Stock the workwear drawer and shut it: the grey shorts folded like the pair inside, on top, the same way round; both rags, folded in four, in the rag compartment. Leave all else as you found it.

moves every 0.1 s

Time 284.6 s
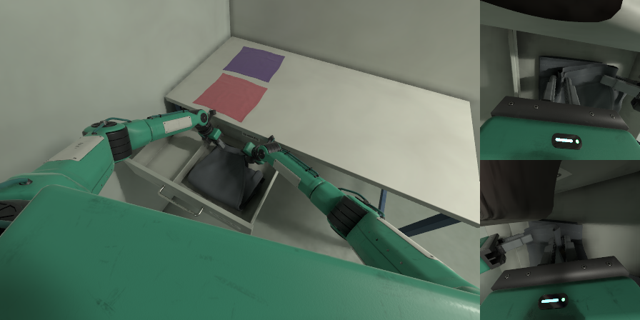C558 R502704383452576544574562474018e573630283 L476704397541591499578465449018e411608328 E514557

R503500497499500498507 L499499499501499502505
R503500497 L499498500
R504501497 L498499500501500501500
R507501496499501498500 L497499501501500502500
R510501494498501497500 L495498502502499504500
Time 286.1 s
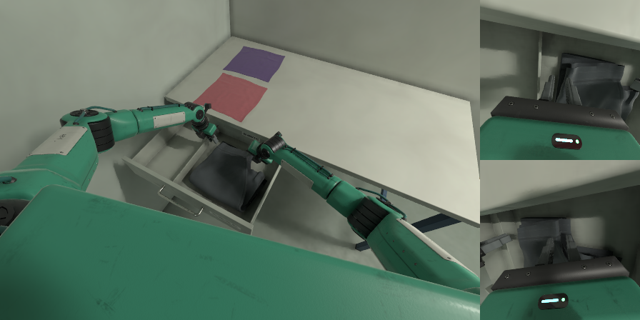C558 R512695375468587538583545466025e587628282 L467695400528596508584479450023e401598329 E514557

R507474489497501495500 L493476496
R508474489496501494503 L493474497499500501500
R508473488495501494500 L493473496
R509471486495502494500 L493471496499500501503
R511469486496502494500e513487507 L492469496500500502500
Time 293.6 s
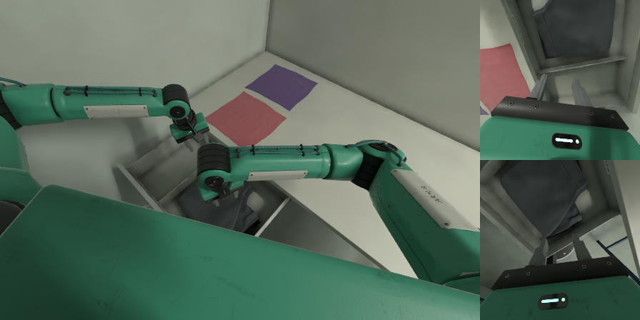C558 R489647303507600503591493541050e577600303 L463647356512599506410514460051e371570319 E514557

B563467545
B563467545
B562468545
B561469544
B559470543
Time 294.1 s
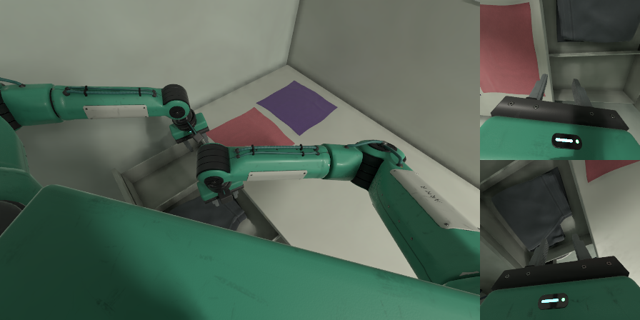C558 R489647303507600503591493541050e576600302 L463647355512599506410514460051e371570319 E514557

B557471541
B554472539
B550473536
B545476533
B540479530
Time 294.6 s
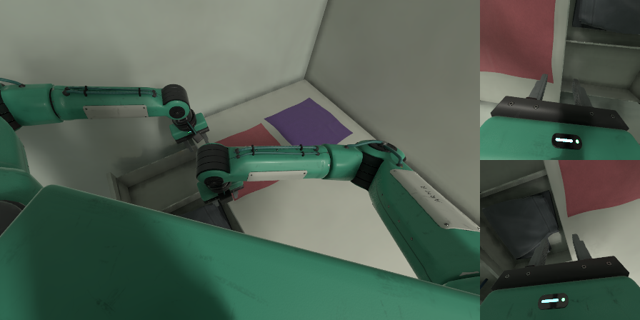C558 R489647303507600503591493541050e576600303 L463647355512599506410514460051e371569318 E514557

B535481526
B530484521
B523487517
B517491513
B511494508
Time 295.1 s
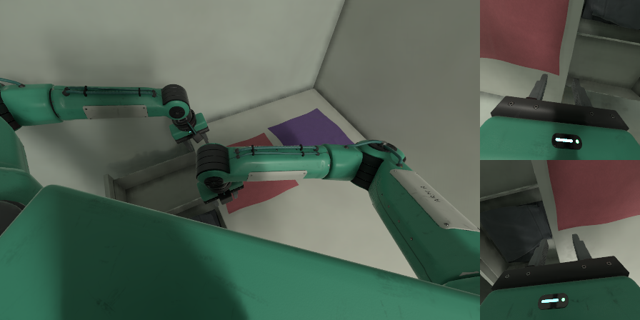C558 R489647302507600503591493541050e577600305 L463647355512599506410514460051e371569318 E514557

hold
hold
hold
hold
hold
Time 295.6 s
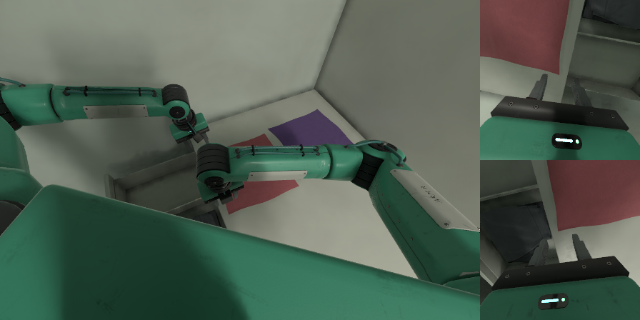C558 R489647303507600503591493541050e578600306 L463647355512599506410514460051e372569319 E514557

R504517501500500501500 L506517505499500502500
R506534502499500502500 L511533510498500504500
R507538503 L512537511498500505500
R506533503500499502500 L510532509498500505500
R503527501500499502500 L507526505498499504500
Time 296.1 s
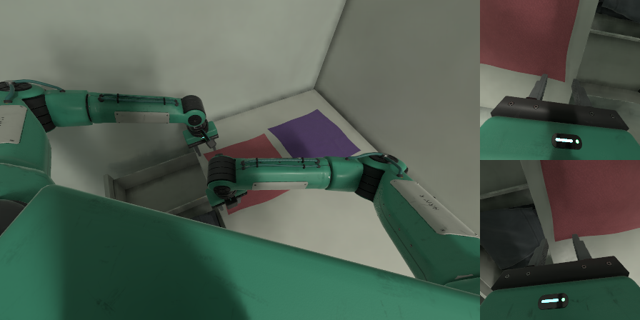C558 R492664304504600502591496541050e582606302 L468663360505600502409505459051e382577326 E514557

R502521500499500502500 L504521503498499504500
R501516499 L502515501
R501512499 L501511499
R501509499 L500509499
R501508499 L500507499
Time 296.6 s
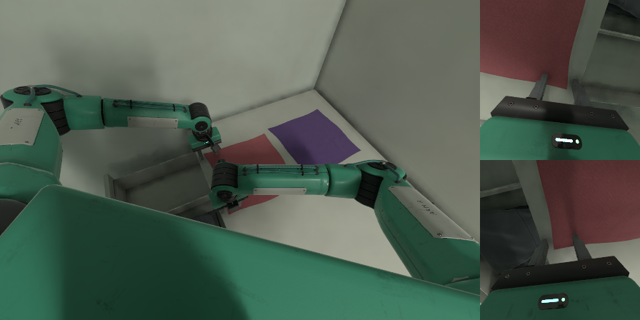C558 R492671305503600501591497541050e583610299 L468671361502600501409502458051e387581328 E514557

R500505499 L501505499
R500503499 L501503499e504499503
hold
hold
R503503501501500499492 L503503500500500499491
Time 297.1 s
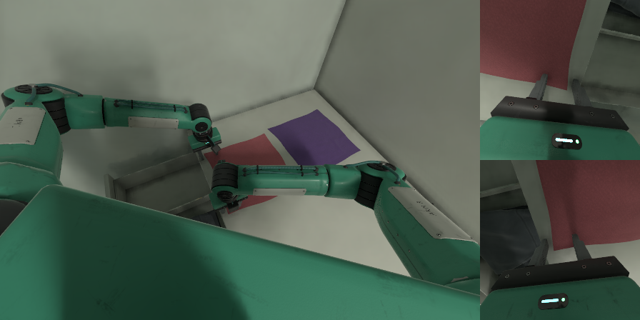C558 R492672305503600501591497541050e583611299 L468671362502600501409503458051e387580329 E514557

R506503502501500498483e502496502 L506503501501500498483
R508503503501500497500 L508503502
R509503503502500497490 L509503503501500497490
R510503504502500497490 L511503503
R511503504502500497490 L510503503501501496490
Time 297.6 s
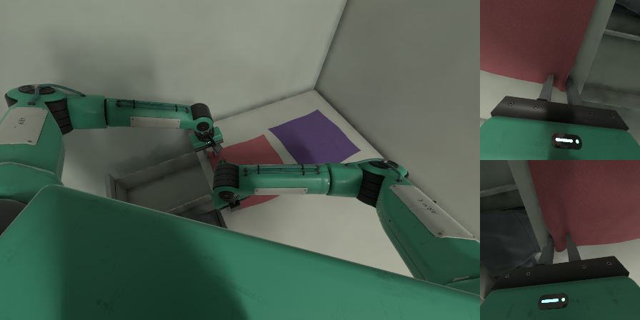C558 R494672306505600503591494541025e584610301 L471671363505600502409505458018e389581330 E514557

R510503504502500496490 L510503503502501496500
R509503503502500495490 L508503502502500496490
R508503503 L508503502502500496500
R509503503502500496490 L507503502502500496494
R509503503502500495492 L507503502502500495494
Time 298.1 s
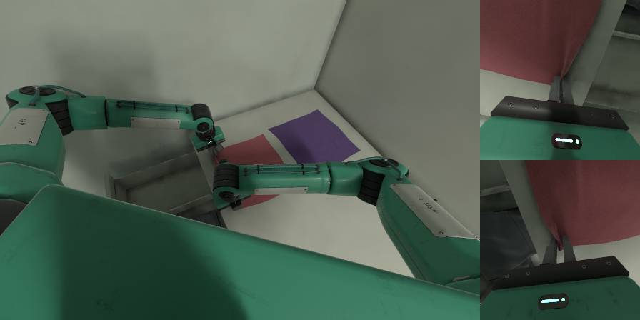C558 R496672307509599504590490541008e584609301 L473671364509599505410510459004e388582330 E514557

R507503503502500495493 L504503501
R505503502 L504503500501500497500
hold
hold
hold
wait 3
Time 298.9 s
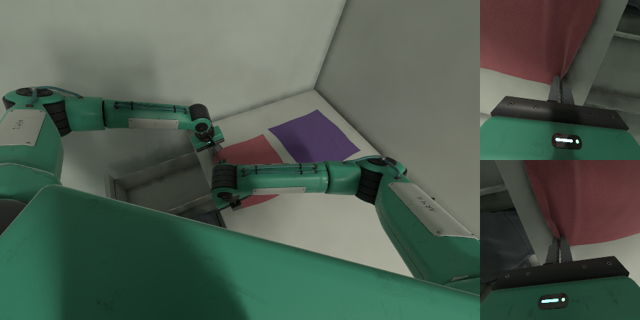C558 R497672307512599505590487541005e583608302 L473671364512599505410513459004e387582329 E514557

R505492502500501501500 L504492501500501501500
R506481502499500502500 L506480501499501502500
R505474501499500503500 L507474501499500503500
R505475499499500504500 L505475500499499503500
R507478501499500504500 L507477501499500503500
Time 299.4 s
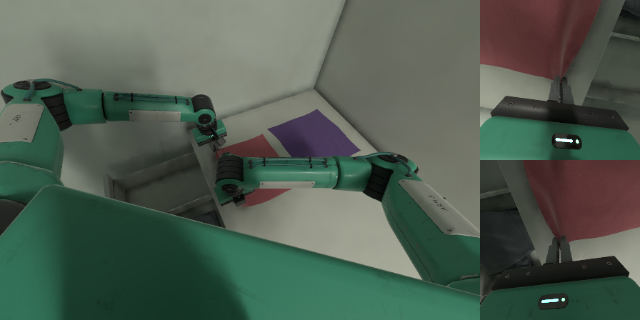C558 R499663307507600503591492541004e587605301 L475662364507600503409508459003e388578330 E514557

R509481503499500503500e515490501 L510480503498500504500
R512484504498500503500e517489500 L513483504498500504500
R515485505498500503500 L515484505499500504500
R516486505499500503500 L516486506499500504500
R517488505499500503500 L517487506499500503500
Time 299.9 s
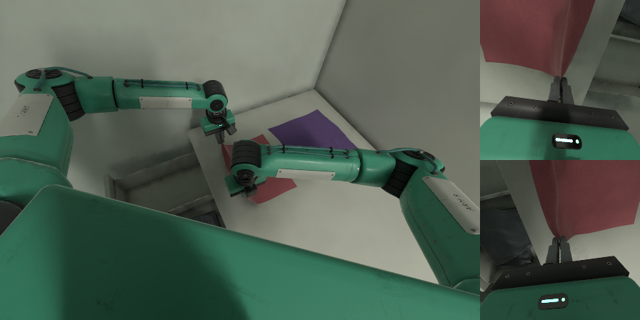C558 R505654310501600501591498541004e597600300 L482653367501600501409501459003e397575336 E514557

R518490506499500504500 L518489506498500503500
R518491507498500504500 L519491506498500503500
R519492507498500503500 L520492507499500504500
R521493507499500503500 L520492507499500504500
R521495507499500503500 L521494507499500503500e529497510
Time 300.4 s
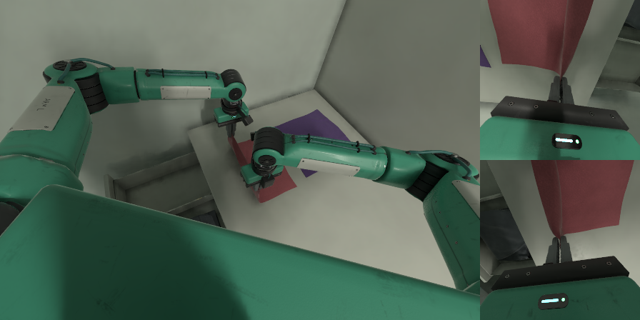C558 R515650314495600498591506541004e608597296 L492649371494600497409494459003e409574341 E514557

R521496507499500503500 L521496507499500503500e529497509
R521499508499500503500 L521498508499500503500
R520501508499500503500 L520500507499500503500
R519503507498500503500 L520503507499500503500
R519504507498500503500 L520504507499500503500
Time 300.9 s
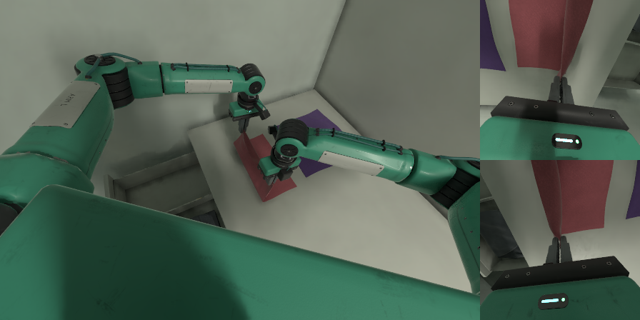C558 R526650319489599495590512541004e619596290 L503648375489599494410488459003e424573345 E514557

R520505507499500503500 L520505507499500504500
R521507508499500504500 L520507507499500504500
R521511508499500504500 L521511508499500504500
R522515508498500504500 L522515508499500504500
R521519508498500505500 L521519507498500505500
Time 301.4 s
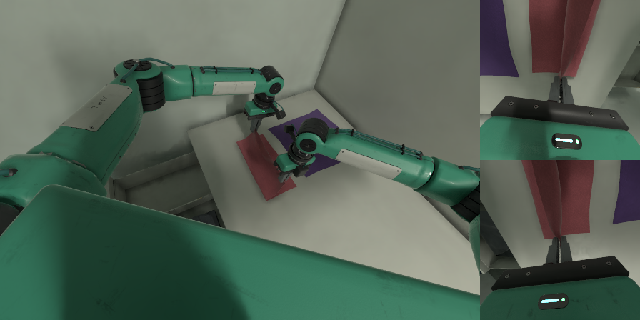C558 R537655324482598492589520541004e627596282 L514654380481598491411480459003e443577346 E514557

R518522507498500505500e509505487 L518522506498500505500
R513522504498500504500e505505491 L513523505499500504500
R509521503499500504500 L508521503499500503500
R504521501499500504500 L504521501499500503500
R502519500499500503500 L503519501499501504500
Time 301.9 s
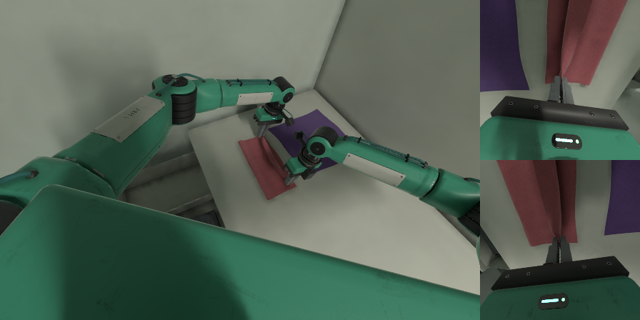C558 R543667326473596488587529540004e630600276 L521666383474596487413471460003e460584341 E514557

R501511500499500502500 L501512500
hold
R499499500500500500495 L498499499
hold
hold
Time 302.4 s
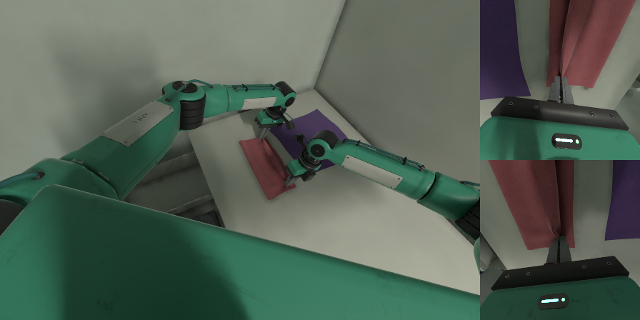C558 R544670327472595487586531539003e629602275 L521670383471595487413469461003e464586340 E514557

hold
R499499499
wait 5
R498499500 L498500499
hold
hold
hold
R498495499 L498495499
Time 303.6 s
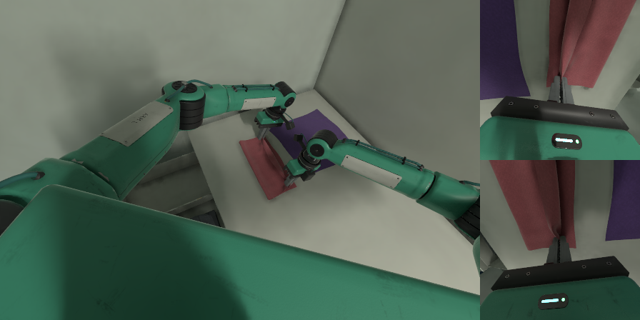C558 R543670327472595487586531539003e629602275 L521670383471595487413469461003e464586340 E514557

R497491498500500499518 L497491499500500500517
R498491499501500498500 L497491499501499499500
R499494499501500498536 L499494499501499497537e495495503
R500497499501500498500 L500495499501500497500
R500497500501500497520 L500496499501500497520
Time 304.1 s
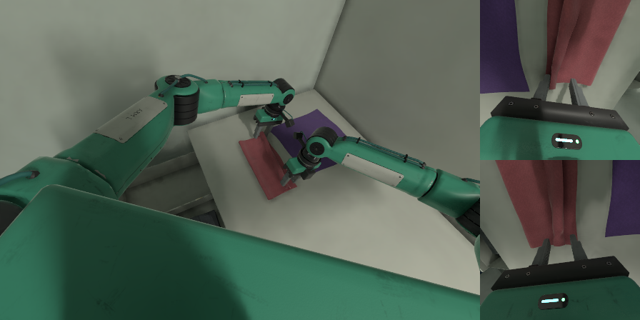C558 R543667327474596488587528540041e630600276 L521666383474596488413472460040e460583342 E514557

R500496500501500497500 L500497499501500497500
R500495499502500497500 L500495500501500497500
R501493500502500495500 L501492500502500496500
R502490500503500494500 L502489500503500494500
R503486501503500494500 L502486501503500493500
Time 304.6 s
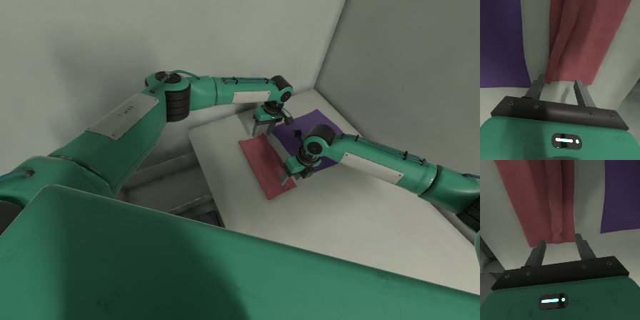C558 R544664327482598492589520541061e629598278 L522663383481598492411479459060e454582343 E514557

R504484501502500494500 L503485501503500494500
R502489501501500496500 L502489500502500496500
hold
hold
R500499499
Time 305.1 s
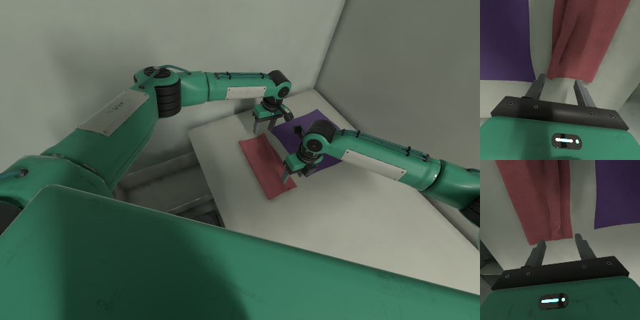C558 R545660328487599494590514541061e629596280 L523659384487599494410486459060e450580344 E514557

R498499498501500500488 L499500496500500500489
R488501496502500497500 L497501480501500497500
R478504494503500494488 L494503463502500494488
R474504493503500493500e478503519 L492504457503500493500e467503500
R476505493503500493488 L493504459503500493488e471502499
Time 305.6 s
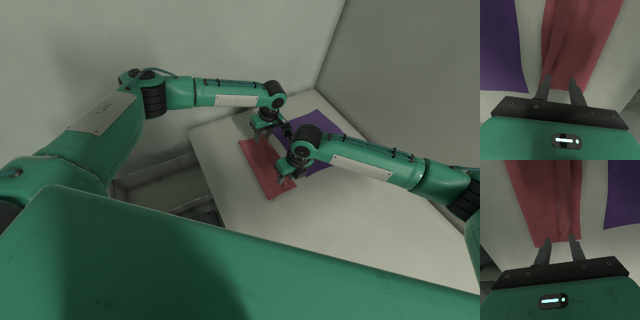C558 R538661326494600497591507541037e623597284 L521661372494600498409493459037e439581345 E514557

R481505495503500493500 L496504465502500493500
R485506495503500493488 L498506471502500493488
R489506497503500493500 L499506480503500493500
R493506498503500494500 L499506487503500494500
R497508499502500496500 L500507493501500496500
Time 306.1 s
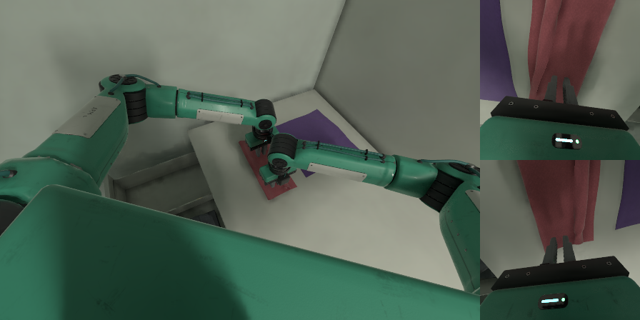C558 R531665324507600503591493541013e614599291 L520664358506600503409507459013e428584343 E514557

R500510499 L500509497
R501511499 L500511499
R500511499 L500511499
R500508499 L500508498
R500506499500500500509 L500505499500500500508
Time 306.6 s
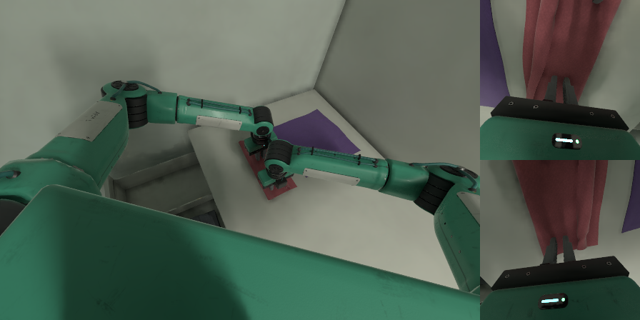C558 R531671324508600504591491541013e612602290 L520670358508600503409508459013e428588342 E514557

R501503499500500501500 L501503500500500501500
R502500500500500502518 L502501500500500502511
R504500501499500502500 L504501501499500502500
R506500502499500502508 L505501502499500502509
R506500502499500502500 L505501502
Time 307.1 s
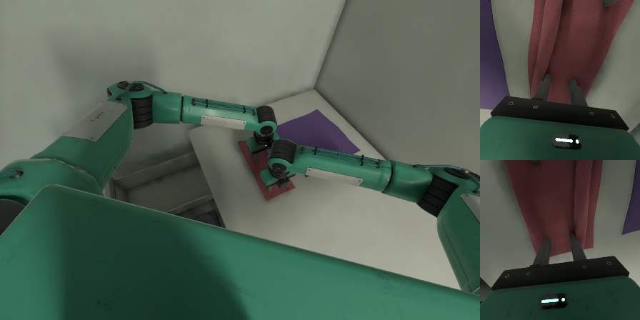C558 R532671325505600503591494541039e615602289 L522671359505600502409505458039e432588342 E514557

R505500502500500501508 L504501501500500501508
R504500501500500501500 L504500501
R504500501500500501508 L504500501500501501508
R505500501 L505500501
R505500502500500500511 L505500501500500500511
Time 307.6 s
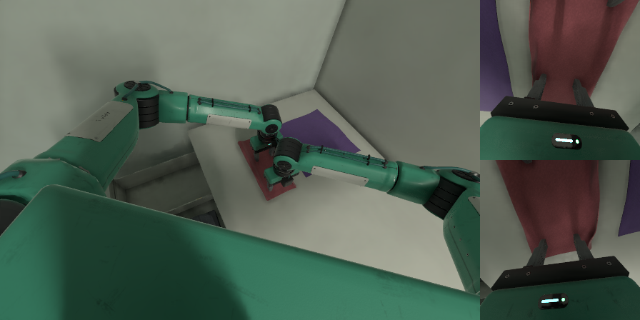C558 R535671326503600502591497541055e617602288 L524671360503600501409503459055e435588343 E514557

R505500502 L505500502
R505500502500500500511 L505500502500500500511
R506500502 L505500502
R506500502500500500511 L506500502500500500511
R506500502 L506500502
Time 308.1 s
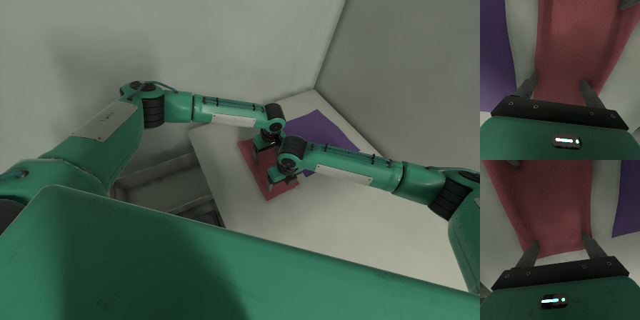C558 R538671327502600501591498541088e619601286 L527671361502600500409502459088e439588343 E514557

R505500502500500500500 L506500502500500500500
R504500501
hold
hold
hold
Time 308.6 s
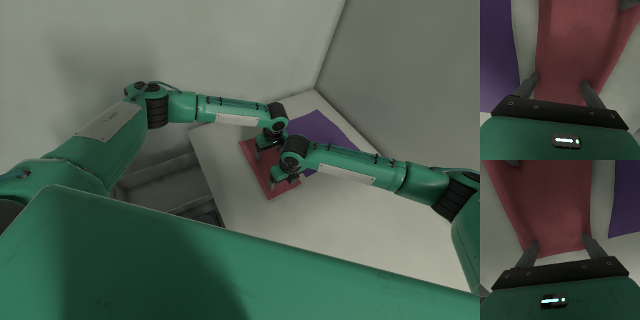C558 R539672328501600501591498541088e620600286 L529671362502600500409502459088e441588343 E514557

R499484500500498500494e502490505 L495486500501498499494
R500470501500495501490 L491472501501495498490e485485505
R500468502500494501495 L490469502501494497490e483483505
R499476503499493501496 L489477501500493498495
R500486505499490501500 L489487501500490498500
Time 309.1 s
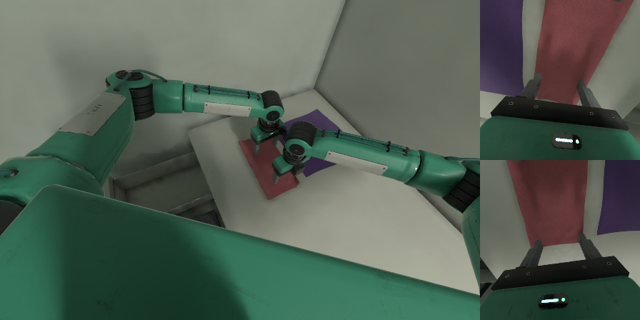C558 R539659330500600500586500551074e622594288 L524659363505600502414505449073e433582344 E514557

R501495507500487502496 L489495502499485497497
R502498509501485502500 L488499503499483496500
R502497510501484502497 L487499504499483496496
R502498511500484502500 L486498504499483496500
R502498513500484502496 L486498505499483497497
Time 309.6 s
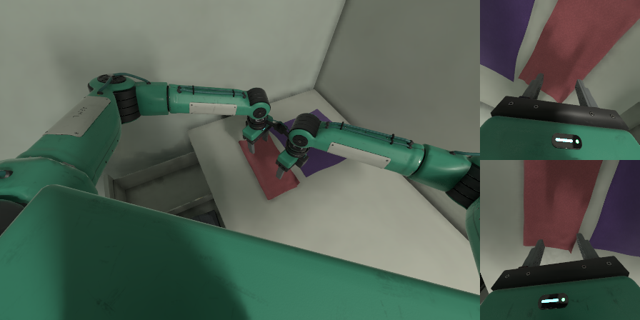C558 R541658335496600500568503573063e623591289 L517658365511599502434509425063e423583343 E514557

R502498515500484502500 L486498505499483497500
R502498516501484502497 L486499505499483496497
R502499517501485503500 L486499506499483496500
R501499518500485503496 L487498506499483496496e486500496
R500498518500484502500 L488499506499483497500
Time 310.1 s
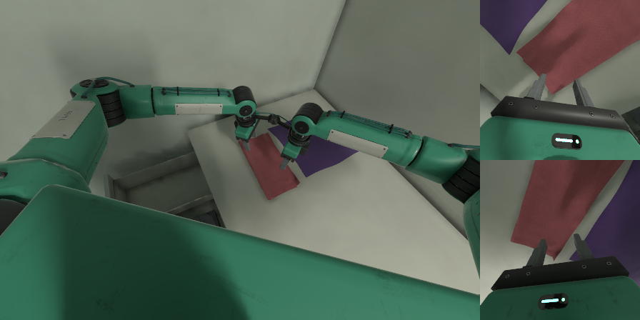C558 R541658345491600498543506590056e621589291 L510658369517598505462511408056e414585340 E514557

R499498519501484502497 L488499506499483497497
R498499519501484502500 L489499505499483496500
R496498520501484502497 L491499505499483496496
R495498520500485502500 L493499506499483496500
R493499520500485502500e483496513 L495499505498484497500
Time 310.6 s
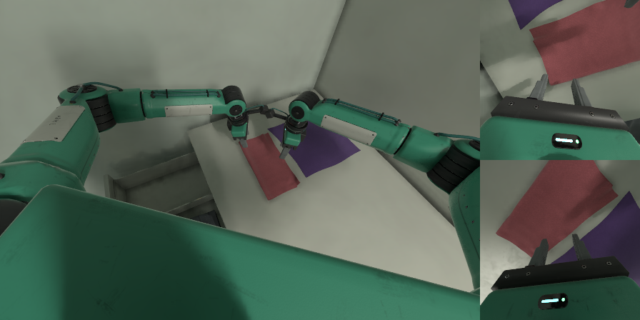C558 R540658356488599495515507599050e615588296 L505658372522597509494510401049e407587337 E514557

R491501520501484502500 L495500505497485497500
R489502522502483501497 L496501505497485497500
R486503526502483501500 L497503504497486497500
R484505529501483501500 L498505503496486497497
R482508531501483500500 L497507503496486498500
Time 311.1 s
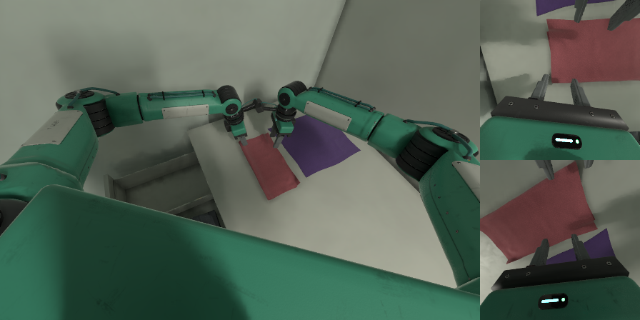C558 R532660371488599492482506598047e601587304 L503660375525597508522503403046e405589335 E514557

R480509533502483500500 L498508503496486498500e501504499
R478509534502483501500 L499508502496486497500
R479509532502485501497 L499507501497488497500
R487506519502491500497 L499504500498492499500
hold
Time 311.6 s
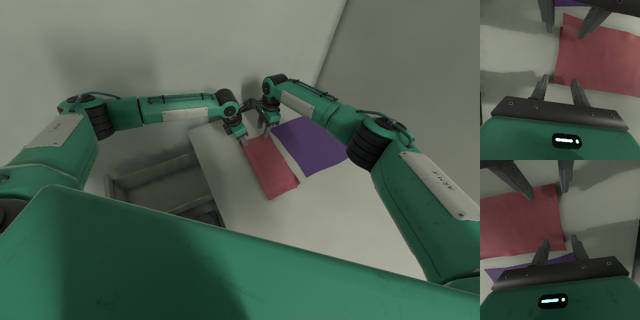C558 R523665385489599491459504591044e576588311 L503664376526596508542496409046e405592334 E514557

hold
R503499499501500500500
hold
hold
hold
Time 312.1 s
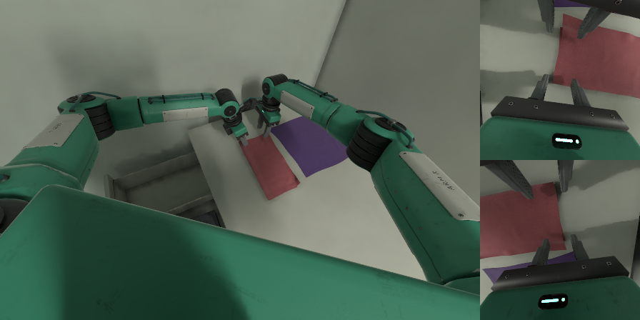C558 R523665385489599491459503591044e575588311 L503664376526596508541496409046e405592334 E514557

hold
R501498498 L501499499
hold
hold
R501499498 L501499498
R502498498 L502499498
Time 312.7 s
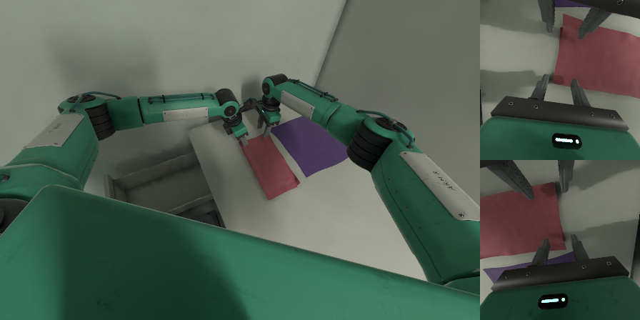C558 R523664385489599492459503591044e575588311 L503664376526596508541496409046e405592334 E514557

hold
hold
hold
R500503497 L501502499
R501506496 L502506500
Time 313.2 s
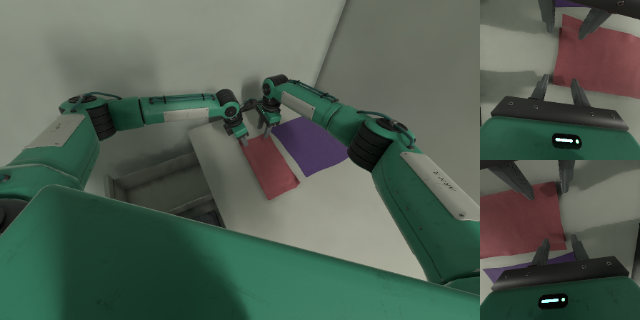C558 R523665385489599492459503591044e576588311 L503665376526596508541496409046e406592334 E514557

R501508496 L502508499
R501508497 L502507499
R501508497 L502507499
R501508497 L502507500
R501508496 L501508499501500499500
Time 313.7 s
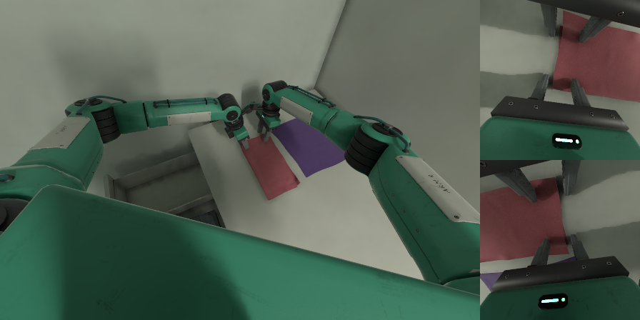C558 R524670384489599491459503591044e575591310 L504669376526596508541496409046e407594334 E514557

R501507496499500500500 L502507499
L501503499500500500500
hold
hold
R502502496500500500494 L502503497499500500491
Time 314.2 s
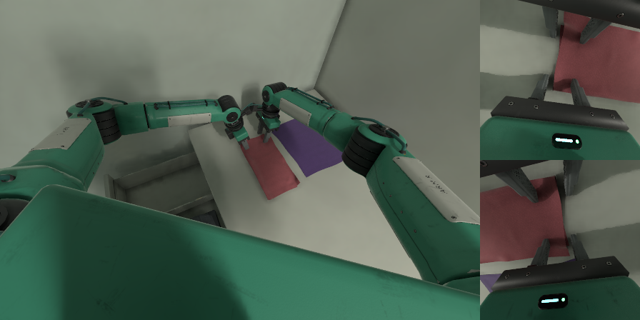C558 R524671384489599491459504591043e574592311 L504670377527596508541496409046e408595334 E514557

R503502494499500500486 L503503495498500499484
R503501493498500499500 L504502492
R503502493498500499492 L504502492498500499490
R503502493498500499500 L504502491497501499490
R503502493497500499493 L503502493497500499494
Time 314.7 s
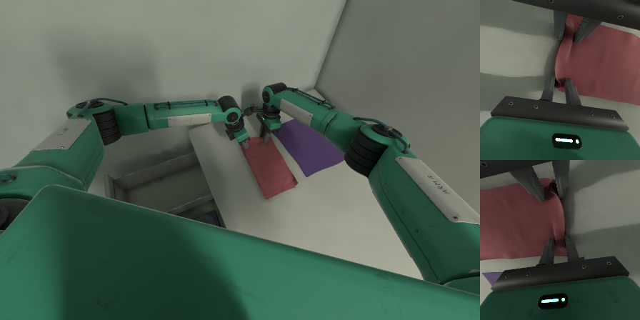C558 R525671381491599487459508591015e575592310 L505670375528596505541493409021e408596333 E514557

R503502493e495498502 L503503493497500499500
R503502494498500500493 L503502493497500499492
R503502494497500499500 L504503492497501499500
R503502495497500499500 L502503495497500499500
R502502496498500499500 L501503496497500499500
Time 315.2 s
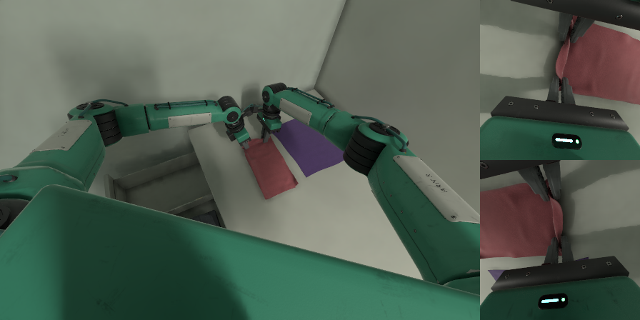C558 R526671380492598483459512590008e574591311 L506670373531595501541488410006e408596333 E514557

R502502496498500499500 L501503496497500499500
hold
hold
L501503496
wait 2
R504492491501500501500 L503493491502500502500
